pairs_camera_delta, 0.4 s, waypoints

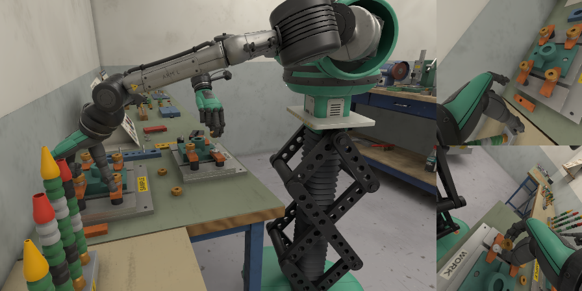R -12 -45 870, 1 94 33, 39 30 -87, 23, tips 15 28 124, 24 66 125, 6 67 125, -10 43 56, -22 42 51. L -273 81 556, 1 94 34, 97 6 -22, 96, tips 15 12 123, 24 -106 124, 6 -106 125, -10 -40 66, -22 -39 59. Base. Camera 381, -1 -94 -33

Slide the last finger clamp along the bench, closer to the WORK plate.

R: position x=+4 y=+0 z=+0 rotation rx=+0.3 ry=-0.3 rz=-0.2 grip=-15 thumb thumb_x=+2 thumb_y=+10 thumb_z=-2 index index_x=-1 index_y=-5 index_z=-1 middle middle_x=+0 middle_y=-3 middle_z=-1 ring ring_x=+0 ring_y=+0 ring_z=+0 little little_x=+1 little_y=-1 little_z=+0 | L: position x=-21 y=+21 z=+2 rotation rx=-0.4 ry=-16.1 rz=-5.7 thumb thumb_x=+0 thumb_y=+0 thumb_z=+1 index index_x=+0 index_y=+0 index_z=+0 middle middle_x=+0 middle_y=+0 middle_z=+0 ring ring_x=+0 ring_y=+0 ring_z=+0 little little_x=+0 little_y=+0 little_z=+0 | base forward=+0 left=+0 turn_left=+0.0
